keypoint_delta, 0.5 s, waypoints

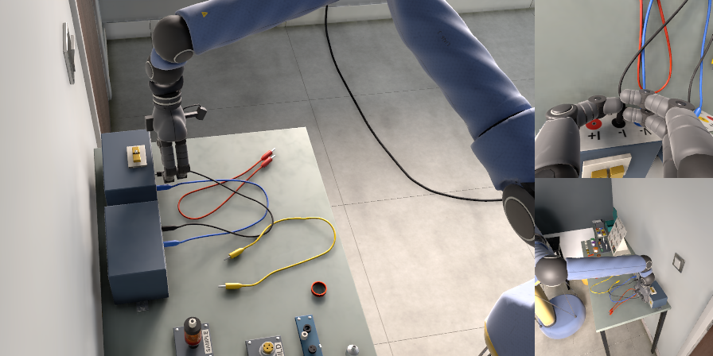R -141 1210 989, 4 95 -30, 33 -29 -90, 0, tips 0 -13 159, 15 4 158, -15 10 160. Base. Camera 1248, 5 77 63, 100 -6 0

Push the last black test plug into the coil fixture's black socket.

R488498498500500500500500500t500510494i500496498m500489496 B500500500
